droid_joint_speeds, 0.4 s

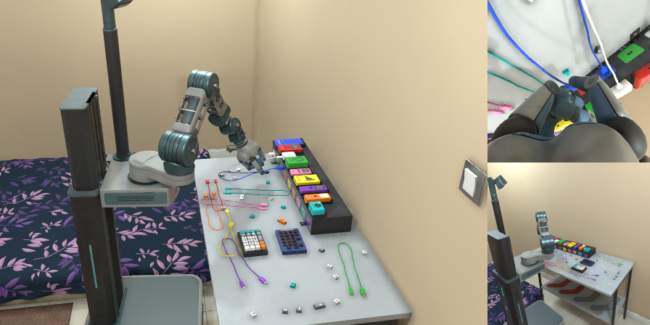R joints 38 -101 39 112 25 7 46, 521 227 70, 52 9 -85, 84 13 53, 0, tips 0 21 128, 13 0 160, 0 -19 96, -13 0 160. Torso joints 587. Base. Camera 322 -1707 1115, 6 89 -46, 100 -6 2

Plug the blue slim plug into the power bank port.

[0.04, -0.36, -0.42, 0.12, 0.16, 0.46, 0.17, 1.00, 0.000, 0.000, 0.000, 0.000, 0.000, 0.000, 0.000, 0.000, 0.000, 0.000, 0.000, 0.000, 0.001, 0.000, 0.000, 0.000]
